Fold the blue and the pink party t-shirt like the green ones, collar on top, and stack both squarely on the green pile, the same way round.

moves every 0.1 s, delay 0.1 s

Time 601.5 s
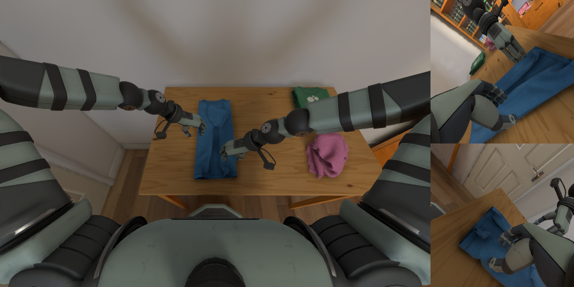C560 R516627305500600500400500508032t512517604i518562605m503562605r489562602e588530287 L480619327500600500402500482033t513484604i517438605m504438605r490437602e414527287 E500560

R500499498
hold
hold
R500500496 L502501488500502500500
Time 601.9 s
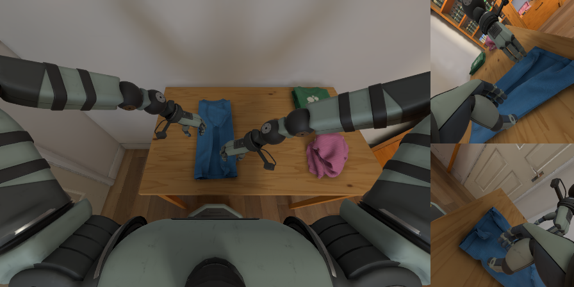C560 R516627305500600500400500508032t512517604i518562605m503562605r489562602e588529287 L480619327500600500402500481033t513484604i517438605m504438605r490437602e414527287 E500560

R499500493500499500500 L504503476500503500500m500499500
R499500491500498500500 L506505469500503500500t500499500m500501500
R499501491500498500500 L506506467500504500500
R500502491500498500500 L506507468500504500500m500501500
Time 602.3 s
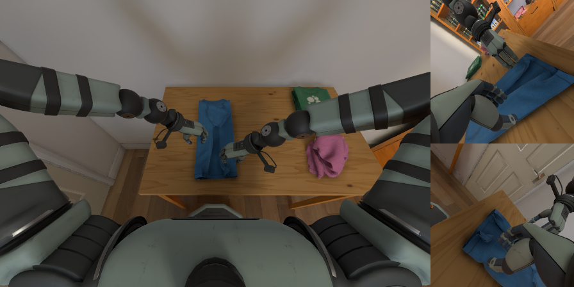C560 R516627303500600500400500506032t512517604i518562605m503562605r489562602e588529287 L481621317500600500401500486033t513483604i517438605m504438605r490437602e414525286 E500560

R500503491500498500500 L506508469500504500500i500501500r500501500
R499503491500498500500 L506509470500505500500
R499503491500497500500 L505509472500505500500
R499504492 L504510476500504500500
